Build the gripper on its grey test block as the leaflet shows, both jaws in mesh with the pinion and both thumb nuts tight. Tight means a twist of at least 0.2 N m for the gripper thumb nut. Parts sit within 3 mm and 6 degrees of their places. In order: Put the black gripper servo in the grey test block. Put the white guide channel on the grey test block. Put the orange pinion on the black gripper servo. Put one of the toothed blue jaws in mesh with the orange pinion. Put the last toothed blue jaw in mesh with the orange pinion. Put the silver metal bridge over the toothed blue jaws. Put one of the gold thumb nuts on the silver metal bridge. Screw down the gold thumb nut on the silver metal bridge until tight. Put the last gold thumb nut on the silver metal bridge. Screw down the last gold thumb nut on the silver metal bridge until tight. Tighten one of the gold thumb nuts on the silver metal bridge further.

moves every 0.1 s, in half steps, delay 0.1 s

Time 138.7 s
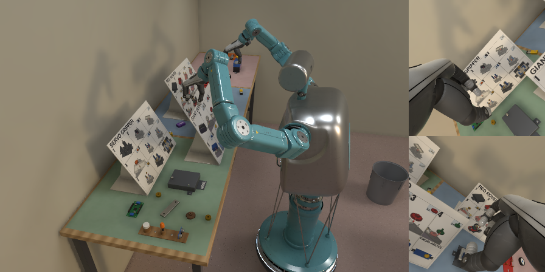C535 R530653635500600501408500538021t516522606i517572607m506544574e601647661 L485649520500600501593500464014t515474624i515432626m507457574e522643454

B502512515
B503524529
B503536543
B504545555
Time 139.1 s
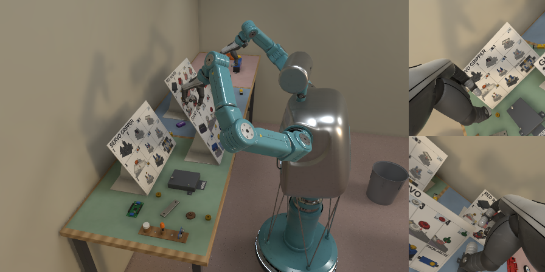C535 R520653624500600500405500532021t516522606i517572607m506544574e586647650 L483649506500600500595500470014t515474624i515432626m507457574e524643437

B504551563
B503556569
B503559572
B503559572
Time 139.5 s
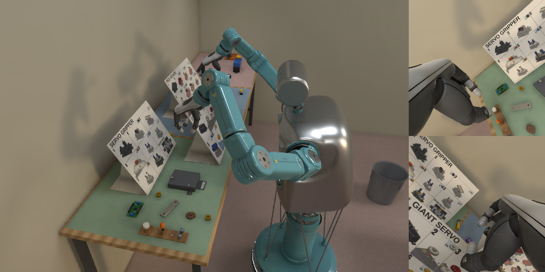C535 R498653586500600500401500516021t516522606i517572607m506544574e562647626 L481649463500600500599500486014t515474624i515432626m507457574e532643406

B503556569
B503550563
B503543554
B503535543
